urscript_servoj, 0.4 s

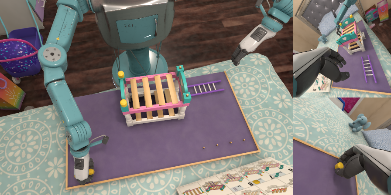R joints 106 24 -111 44 74 -47 54, 786 -301 43, 0 0 -100, 94 -34 0, 17, tips 15 30 124, 24 61 126, 7 62 125. L joints 116 77 -75 100 116 -81 -32, 513 346 264, 0 0 -100, -50 86 0, 26, tips 15 -26 124, 24 -67 126, 6 -67 125. Torso joints 123. Base. Camera 916 -65 876, -45 5 -89, 18 98 -3
servoj([1.8542, 0.4184, -1.9400, 0.7710, 1.2978, -0.8182, 0.9461]) # right
rq_move(210) # right
set_thumb([0.015, 0.030, 0.124]) # right
set_index([0.024, 0.061, 0.126]) # right
set_middle([0.007, 0.062, 0.125]) # right
servoj([2.0262, 1.3365, -1.3069, 1.7533, 2.0268, -1.4070, -0.5640]) # left
rq_move(186) # left
set_thumb([0.015, -0.026, 0.124]) # left
set_index([0.024, -0.067, 0.126]) # left
set_middle([0.006, -0.067, 0.125]) # left
set_torso([0.123])
set_base([0.000, 0.000, 0.0000])

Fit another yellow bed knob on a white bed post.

servoj([2.0326, 0.5013, -1.9411, 1.1135, 1.3005, -0.9026, 0.9314]) # right
rq_move(249) # right
set_thumb([0.016, 0.036, 0.122]) # right
set_index([0.023, 0.058, 0.125]) # right
set_middle([0.006, 0.060, 0.124]) # right
servoj([2.0267, 1.3359, -1.3066, 1.7518, 2.0269, -1.4079, -0.5645]) # left
rq_move(185) # left
set_middle([0.006, -0.068, 0.125]) # left
